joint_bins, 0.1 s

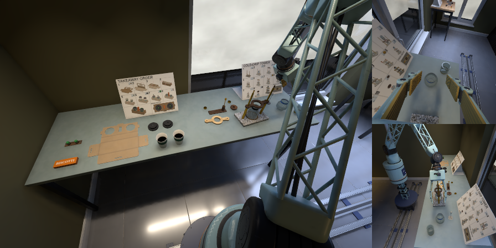R joints 37 50 90 -70 30 -73, 740 -728 237, 6 -63 -78, -99 -10 1, 85. Torso joints 220. Base. Camera 56 191 847, 64 -16 -75, -24 -97 0

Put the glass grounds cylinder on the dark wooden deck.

131 133 125 125 129 132 123 128 128 128 128
